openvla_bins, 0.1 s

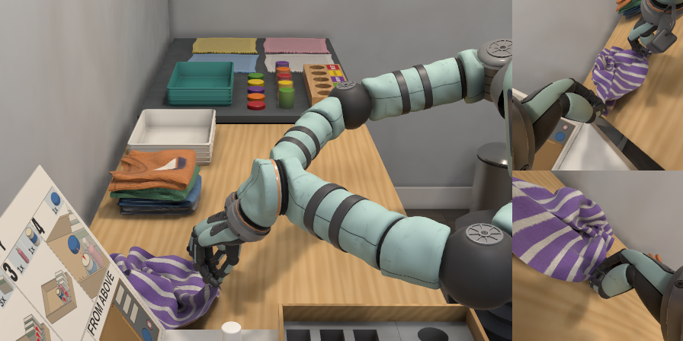R -85 172 1246, -5 91 40, -97 -14 20, 0, tips 14 39 99, 17 50 103, 4 51 103. L -55 165 1034, 0 92 39, 93 15 -34, 0, tips 14 -42 101, 18 -45 105, 5 -42 103. Base. Camera 662, 0 -92 -40

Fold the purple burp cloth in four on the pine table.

127 128 128 128 128 128 10 128 126 128 128 129 129 128 130 128 128 128 128 128 128 128 0 128 128 128 128 128 128 128 128 128 128 128 128
